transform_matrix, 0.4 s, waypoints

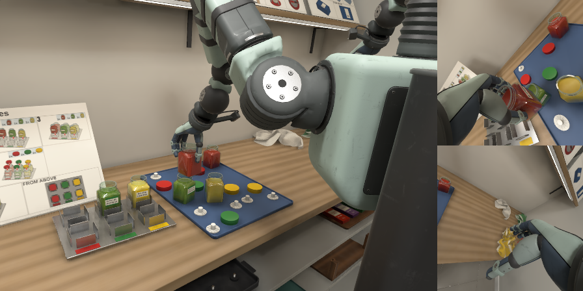R 462 -104 396, 0 0 -100, 100 0 0, 81, tips 13 -10 103, 18 89 104, 3 90 105, -11 90 102. L 373 358 169, -1 -1 -100, -72 -69 2, 48, tips 13 -8 104, 18 -68 105, 3 -69 105, -10 -69 102. Base. Camera -428 333 485, 94 -6 -33, -4 -100 7
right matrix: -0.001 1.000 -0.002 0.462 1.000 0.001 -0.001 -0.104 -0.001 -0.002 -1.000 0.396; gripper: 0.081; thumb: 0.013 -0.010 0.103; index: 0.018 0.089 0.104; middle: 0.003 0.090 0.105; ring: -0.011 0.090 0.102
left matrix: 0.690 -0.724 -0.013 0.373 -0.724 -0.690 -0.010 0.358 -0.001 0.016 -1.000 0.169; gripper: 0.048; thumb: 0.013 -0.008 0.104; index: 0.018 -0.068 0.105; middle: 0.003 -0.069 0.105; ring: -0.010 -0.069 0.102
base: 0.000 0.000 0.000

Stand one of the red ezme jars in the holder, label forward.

right matrix: 0.000 1.000 -0.001 0.462 1.000 0.000 -0.002 -0.103 -0.002 -0.001 -1.000 0.396
left matrix: 0.339 -0.941 -0.011 0.361 -0.941 -0.339 -0.007 0.429 0.003 0.013 -1.000 0.169; gripper: 0.033; thumb: 0.014 -0.042 0.096; index: 0.017 -0.048 0.101; middle: 0.004 -0.057 0.103; ring: -0.011 -0.064 0.101
